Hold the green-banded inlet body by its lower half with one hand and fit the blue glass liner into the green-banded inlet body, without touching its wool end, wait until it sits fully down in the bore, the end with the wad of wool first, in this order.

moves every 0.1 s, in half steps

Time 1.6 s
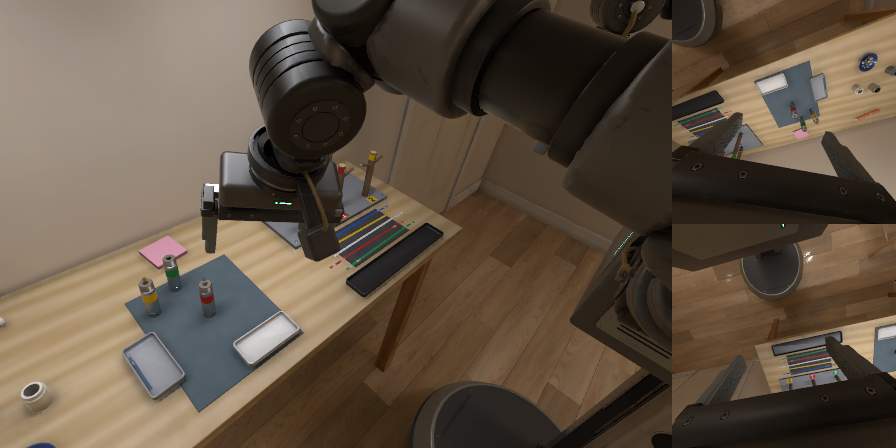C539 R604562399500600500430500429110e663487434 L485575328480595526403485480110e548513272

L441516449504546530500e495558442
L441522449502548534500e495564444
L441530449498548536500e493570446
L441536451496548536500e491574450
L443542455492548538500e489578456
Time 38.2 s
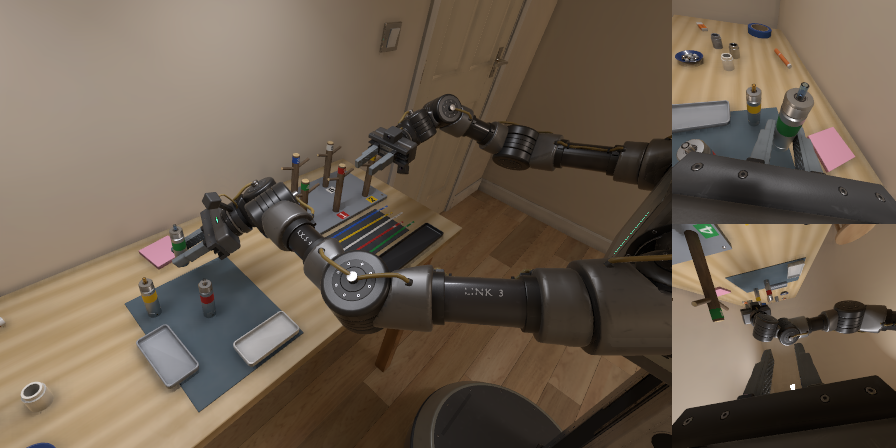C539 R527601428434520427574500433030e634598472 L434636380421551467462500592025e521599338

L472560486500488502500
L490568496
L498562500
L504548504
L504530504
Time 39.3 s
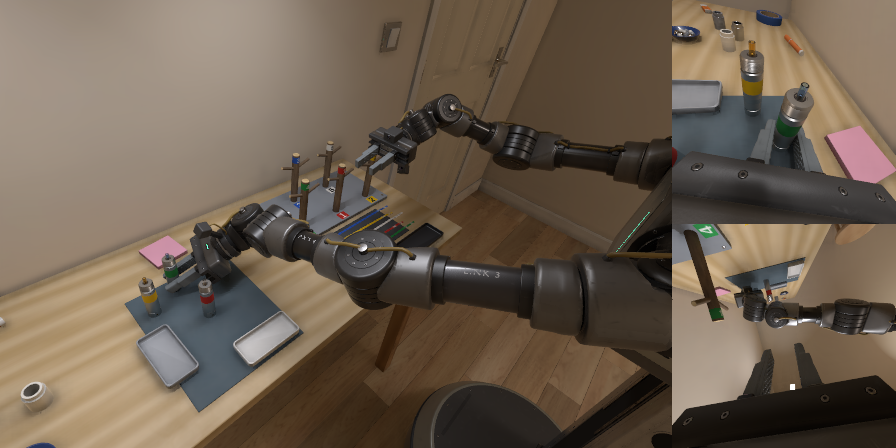C539 R527600428434520427574500433030e634598472 L428653377423550461455500589025e526602350

hold
hold
hold
L500500500500500500506
L506496504
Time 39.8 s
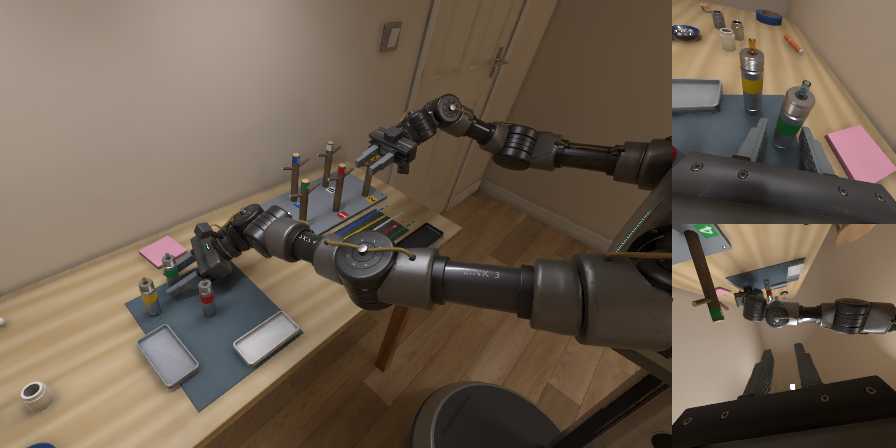C539 R527601428434520427574500433030e634598472 L429654377423550461455500589044e526602350

L514492508
L526482514
L536474516
L544460521
L548446523500500498514
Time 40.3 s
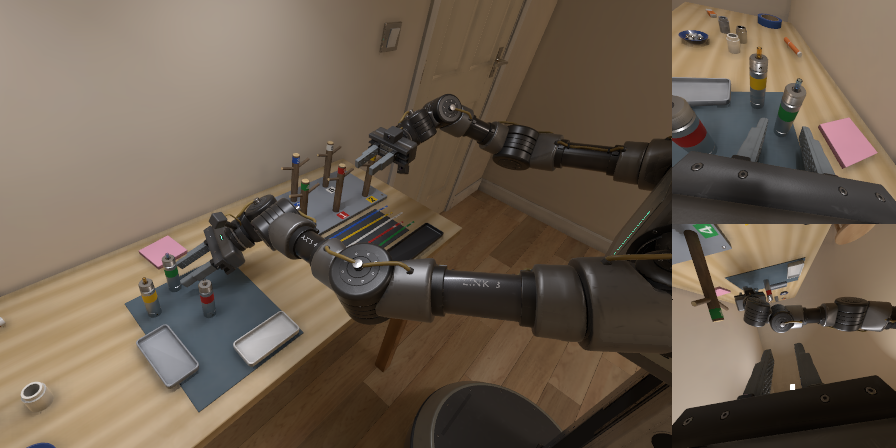C539 R527601428434520427574500433030e634598472 L436648381423550461455500589044e524603344

L548434525
L544430521
L534440516
L522456512
L512478506
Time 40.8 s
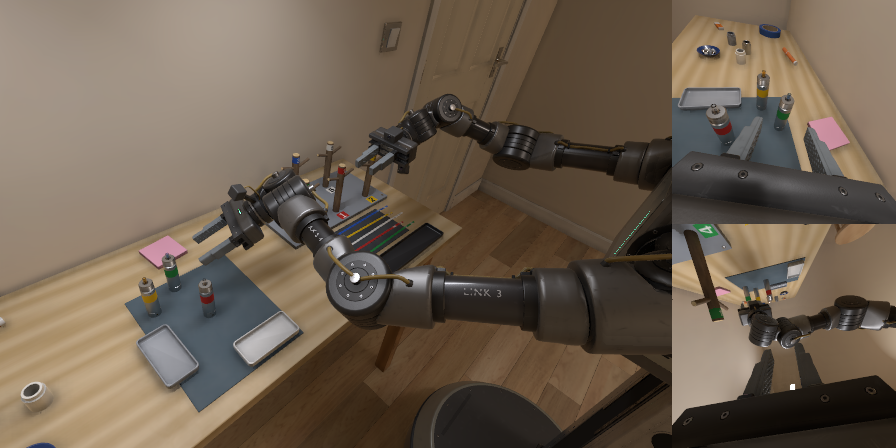C539 R527600428434520427574500433030e634598472 L445634385423551461455500589058e523603340

hold
hold
hold
L500498500
hold
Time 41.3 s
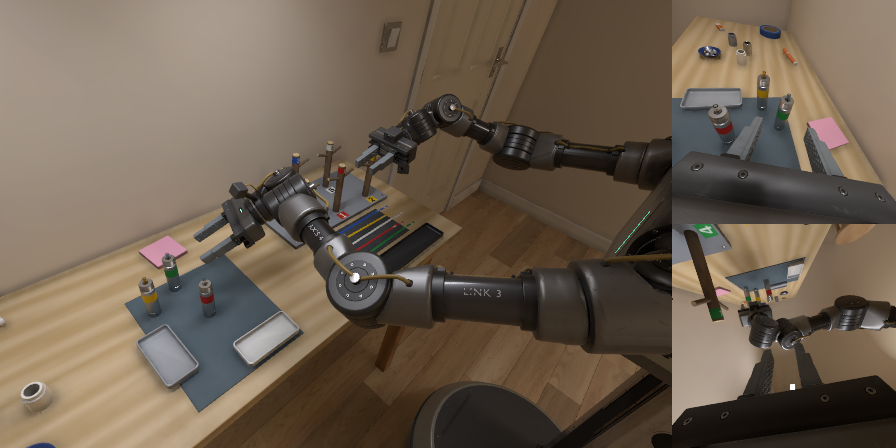C539 R527600428434520427574500433030e634598472 L445634386423551461455500589058e523603341

hold
hold
hold
hold
hold
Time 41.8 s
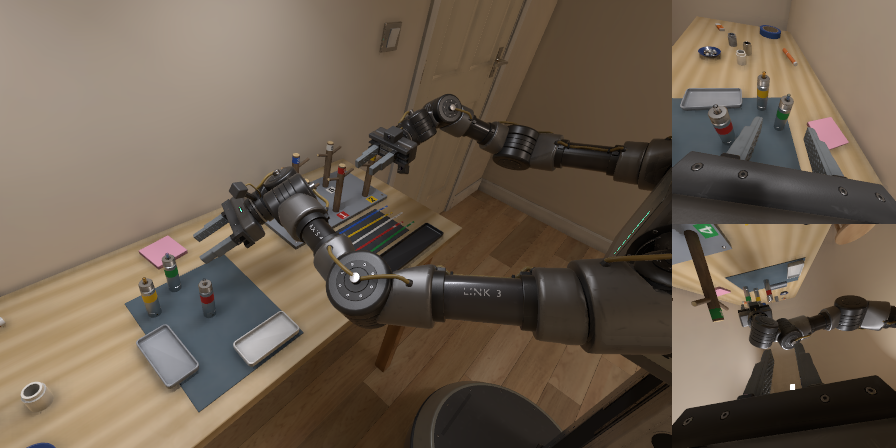C539 R527601428434520427574500433030e634598472 L445634386423551461455500589058e523603341

hold
hold
hold
hold
hold
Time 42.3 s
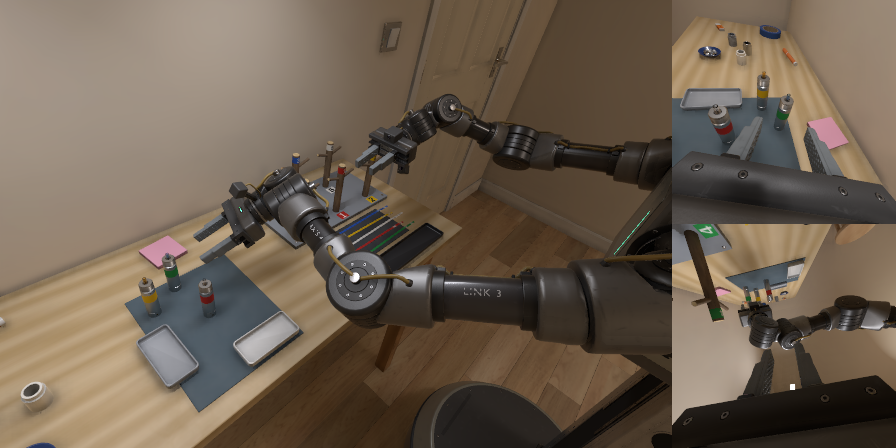C539 R527601428434520427574500433030e634598472 L445634386423551461455500589058e523603341

done
